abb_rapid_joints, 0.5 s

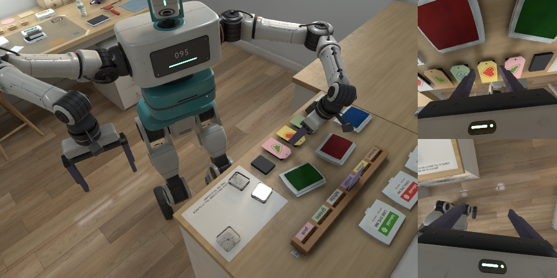R joints -21 119 28 116 -64 82 -143, 373 -345 167, 0 0 -100, 0 -100 0, 128. L joints 84 52 -88 83 104 -102 50, 426 301 39, -37 -12 -92, 29 -96 0, 72. Torso joints 293. Base. Camera 974 -273 834, -64 26 -73, 45 89 -8
T_ROB_R: MoveAbsJ [-21.2,118.6,28.5,116.1,-64.2,82.5,-143.4], vmax, fine, tool0;
T_ROB_R: g_MoveTo 128.0;
T_ROB_L: MoveAbsJ [83.9,51.6,-88.0,83.1,104.1,-101.8,49.7], vmax, fine, tool0;
T_ROB_L: g_MoveTo 72.3;
Set_torso [292.8];
Set_base [0.0,0.0,0.0];

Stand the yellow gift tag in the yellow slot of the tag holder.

T_ROB_L: MoveAbsJ [81.7,52.1,-88.4,84.8,103.2,-99.6,50.3], vmax, fine, tool0;
T_ROB_L: g_MoveTo 69.3;
Set_base [0.1,0.0,0.0];
